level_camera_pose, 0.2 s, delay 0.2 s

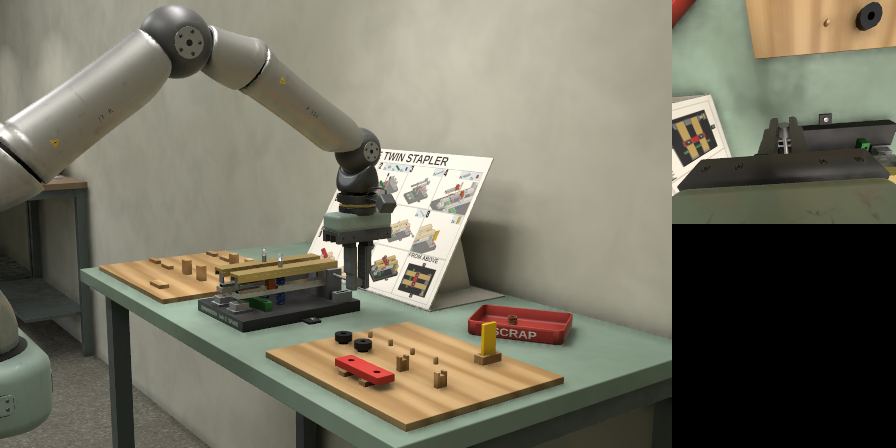R 36 309 1318, 0 100 -1, -82 0 -58, 14. Base. Camera 373, 0 16 99, 100 0 0
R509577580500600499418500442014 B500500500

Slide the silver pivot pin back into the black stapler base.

R504578587500600499418500442000
